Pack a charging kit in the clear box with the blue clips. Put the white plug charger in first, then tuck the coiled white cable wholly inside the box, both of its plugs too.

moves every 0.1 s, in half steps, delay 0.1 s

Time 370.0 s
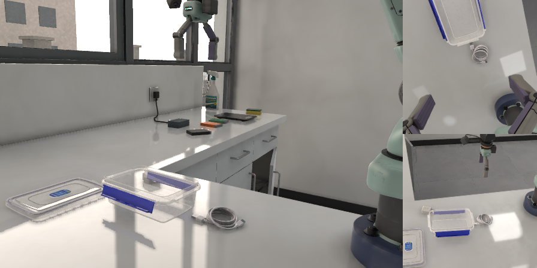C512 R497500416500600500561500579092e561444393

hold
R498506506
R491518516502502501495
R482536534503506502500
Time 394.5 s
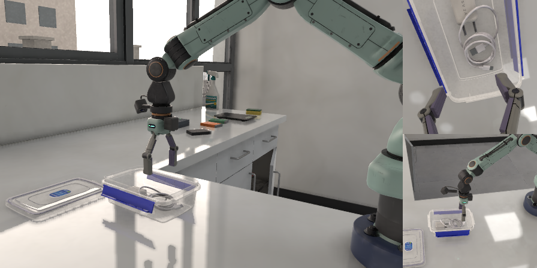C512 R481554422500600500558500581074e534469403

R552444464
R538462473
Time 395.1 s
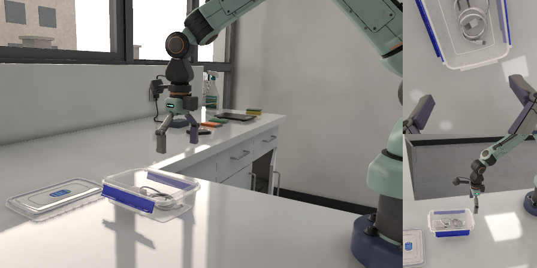C512 R490544416500600500558500581092e543456397

hold
hold
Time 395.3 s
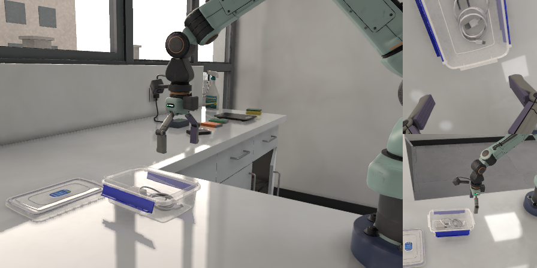C512 R490544416500600500558500581092e543456397

hold
hold
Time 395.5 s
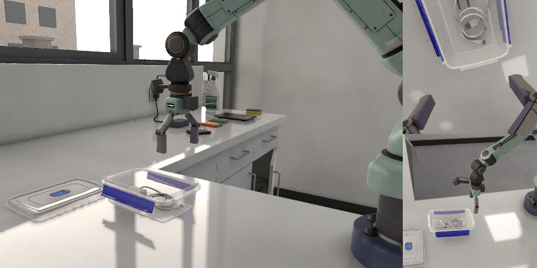C512 R490544416500600500558500581092e543456397

hold
hold
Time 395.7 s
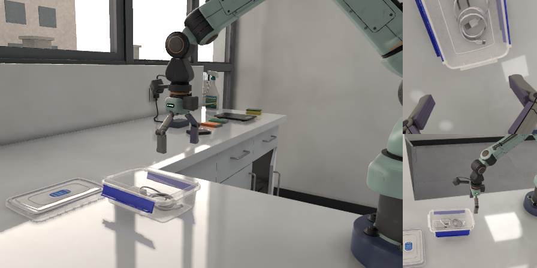C512 R490544416500600500558500581092e543456397

hold
hold
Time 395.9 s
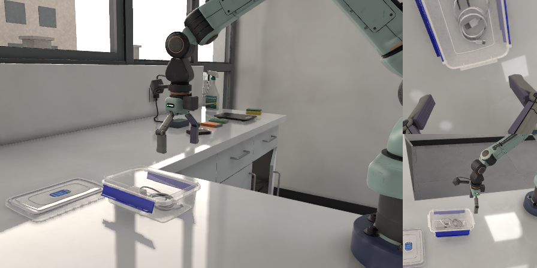C512 R490544416500600500558500581092e543456397

done
